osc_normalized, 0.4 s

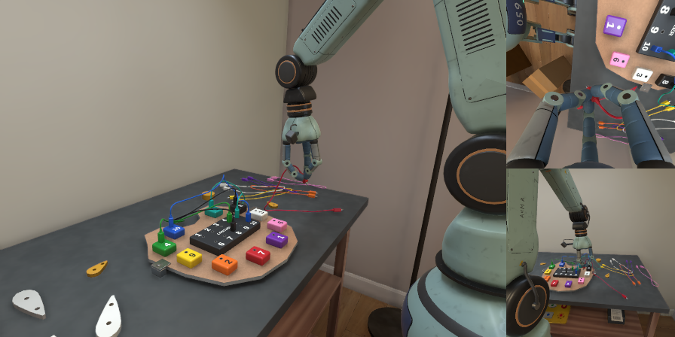R 317 -96 931, -13 -8 -99, 94 -32 -9, 2, tips 0 -6 143, 11 2 144, -9 2 144. Base. Camera 34 569 1143, 53 -80 -27, -83 -56 3

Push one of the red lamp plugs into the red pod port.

[0.037, 0.450, 0.020, -0.135, -0.379, -0.171, 0.63, 0.000, -0.006, 0.007, 0.000, 0.001, -0.006, 0.000, 0.000, 0.000, 0.000, 0.000, 0.000]
